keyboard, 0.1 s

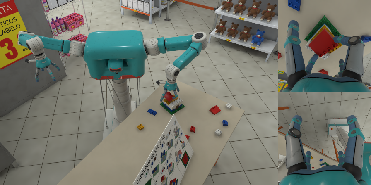R -585 811 1006, 0 100 0, 69 0 72, 126, tips 0 -73 123, 72 0 123, 0 72 123, -72 0 123. L 182 1035 1023, 1 100 -1, -58 1 81, 57, tips 0 37 120, 79 0 121, 0 -34 115, -76 0 122. Base. Camera 1137, -2 70 71, 100 3 0

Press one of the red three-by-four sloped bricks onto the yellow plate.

L> f7 k1 l1 x14
